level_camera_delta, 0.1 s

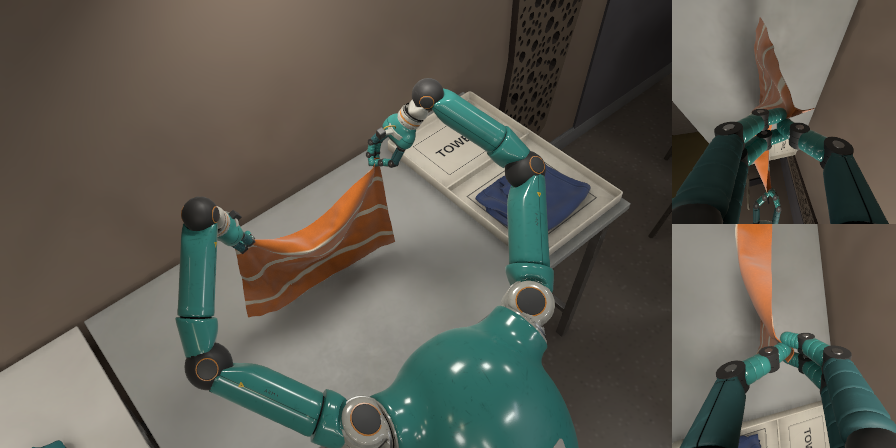R 18 1176 1164, -52 86 -3, -55 -30 78, 0, tips 0 -1 142, 12 4 145, -12 4 145. L -302 1179 946, 17 88 45, -61 -26 74, 0, tips 0 1 141, 12 -5 145, -12 -1 143. Base. Camera 2367, -6 77 63, 100 7 0

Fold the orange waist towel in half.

R494500512502500501500t500517487i500484491m500484492 L492502509502500501500t500485490i500517491m500512494 B500500500
